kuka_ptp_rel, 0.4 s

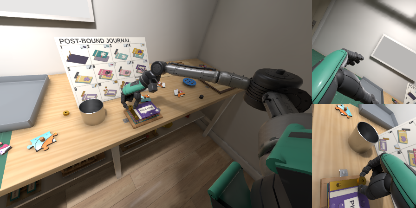R joints 107 69 -102 100 107 -48 -29, 553 -249 53, -2 0 -100, 61 79 -1, 6, tips 11 32 125, 19 62 125, 7 44 69, -10 41 62, -21 41 56. L joints -10 12 70 140 104 -57 26, 364 393 286, 69 -71 -14, -69 -60 -41, 96, tips 15 12 123, 21 -106 124, 4 -106 125, -13 -107 122, -28 -104 102. Torso joints 152. Base. Head -37 29. Camera 181 -54 439, 56 -52 -64, -58 -80 15

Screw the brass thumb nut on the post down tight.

R: GRIP(9.6)
R: SET_thumb({thumb_x -1.1, thumb_y -18.0, thumb_z 3.8})
R: SET_index({index_x -3.0, index_y 17.5, index_z 4.8})
